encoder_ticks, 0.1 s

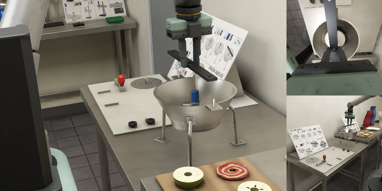R joints 43 25 -38 99 17 63 -88, 194 -478 1048, 1 0 -100, 2 -100 0, 26. Torso joints 522. Base. Camera -955 -29 1434, 90 -24 -36, -29 -96 -7
2535,2329,1615,3170,2244,2760,1050,26,522,0,0,2048

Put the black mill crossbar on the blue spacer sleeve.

2552,2342,1615,3182,2249,2739,1037,0,522,0,0,2048
